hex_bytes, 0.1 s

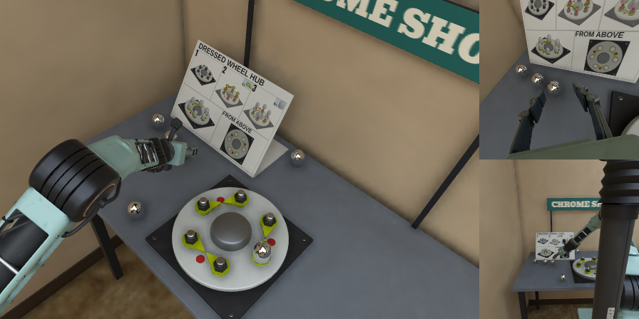R -132 843 805, 15 67 73, 98 -1 -19, 68. Base. Camera 951, 4 74 67, 100 -6 0

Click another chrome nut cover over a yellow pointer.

8077C288180C7F47E4820800800800
